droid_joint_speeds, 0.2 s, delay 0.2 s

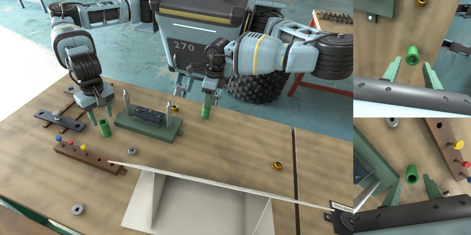R joints 120 39 -97 94 92 -85 -13, 542 -206 96, 0 0 -100, 92 -38 0, 50. L joints 130 35 -106 141 91 -77 14, 300 124 98, 0 0 -100, -100 0 0, 50. Torso joints 406. Base. Camera 931 205 617, -67 -22 -71, -35 94 4

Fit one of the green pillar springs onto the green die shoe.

[-0.11, -0.01, -0.03, -0.03, -0.09, 0.09, 0.00, 0.55, 0.00, 0.00, 0.00, 0.00, 0.00, 0.00, 0.00, 0.55, 0.000, 0.000, 0.000, 0.00]
